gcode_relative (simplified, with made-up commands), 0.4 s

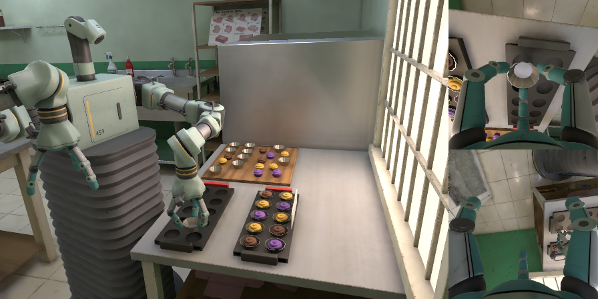R 331 -322 278, 0 0 -100, 37 93 0, 142, tips 0 -82 147, 71 41 147, -71 41 147. L 501 -76 73, 0 0 -100, -61 -79 0, 53, tips 0 35 147, 30 -17 147, -30 -17 147. Base. Camera 1075 -744 623, -52 78 -35, 84 54 -5

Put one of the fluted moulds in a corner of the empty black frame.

T2 G91 G1 X0.5 Y1.6 Z-31.2 A0.0 B0.0 C-0.3 S38.2
